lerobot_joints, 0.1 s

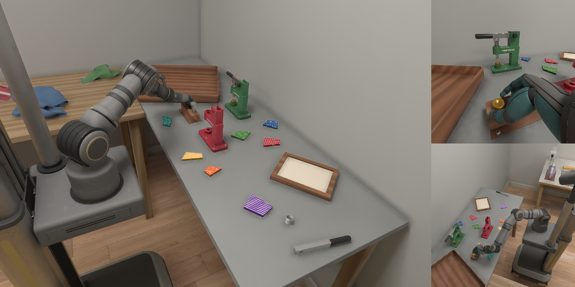R joints -33 63 35 74 73 -57 -9, 511 455 853, 44 56 -71, 79 -62 0, 21, tips 13 16 105, 13 63 106, 5 37 62. Torso joints 516. Base. Camera 106 -688 1473, 36 73 -58, 90 -43 3
{"j1.pos": -33.2, "j2.pos": 62.8, "j3.pos": 35.5, "j4.pos": 73.9, "j5.pos": 72.8, "j6.pos": -57.0, "j7.pos": -8.6, "grip.pos": 26, "thumb_x.pos": 12.9, "thumb_y.pos": 16.0, "thumb_z.pos": 104.6, "index_x.pos": 13.0, "index_y.pos": 62.6, "index_z.pos": 105.6, "middle_x.pos": 5.3, "middle_y.pos": 36.6, "middle_z.pos": 62.3, "t1.pos": 515.6, "forward.pos": 0.0, "left.pos": 0.0, "turn_left.pos": 0.0}

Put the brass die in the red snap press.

{"j1.pos": -33.3, "j2.pos": 63.0, "j3.pos": 35.3, "j4.pos": 74.0, "j5.pos": 72.5, "j6.pos": -57.0, "j7.pos": -8.1, "grip.pos": 17, "thumb_x.pos": 12.8, "thumb_y.pos": 20.2, "thumb_z.pos": 104.5, "index_x.pos": 13.0, "index_y.pos": 56.6, "index_z.pos": 105.6, "middle_x.pos": 5.3, "middle_y.pos": 36.7, "middle_z.pos": 62.9, "t1.pos": 515.6, "forward.pos": -0.1, "left.pos": -0.1, "turn_left.pos": 0.0}
